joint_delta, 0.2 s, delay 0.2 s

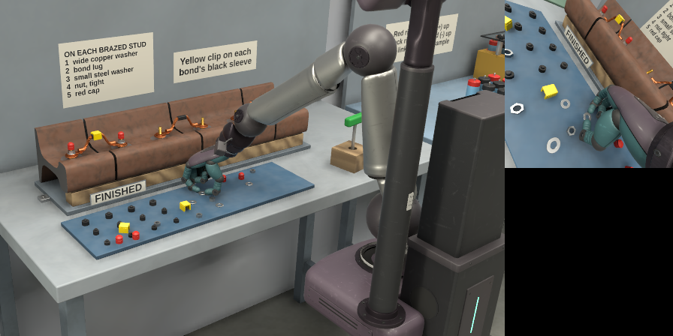R joints -33 15 -17 113 36 19 -42, 495 186 806, 0 0 -100, 87 49 0, 6, tips 18 29 107, 18 58 108, 6 43 67, -10 40 59, -21 41 54. Torso joints 472. Base. Camera -711 1003 1539, 71 -57 -41, -61 -79 4

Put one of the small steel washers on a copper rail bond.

R466476461475435547567494t500503498i501496499m500501497r500501499l500500499 B500500500
